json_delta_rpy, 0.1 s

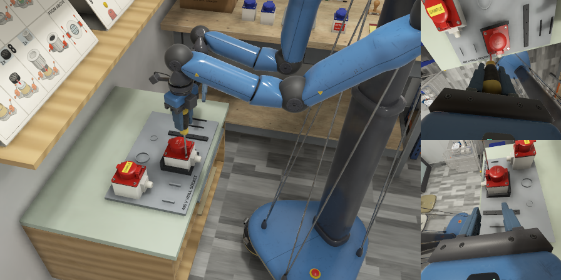R 412 -315 163, 43 64 -64, 83 -55 0, 47. L 532 -144 231, 0 0 -100, -92 -40 0, 30. Base. Camera 868 694 1025, -33 -64 -69, -89 46 -1

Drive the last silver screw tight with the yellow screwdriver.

{"left": {"position": {"x": -0.4, "y": 1.2, "z": -0.6}, "rotation": {"roll": 0.0, "pitch": 0.0, "yaw": -10.9}, "grip": 0.00}}
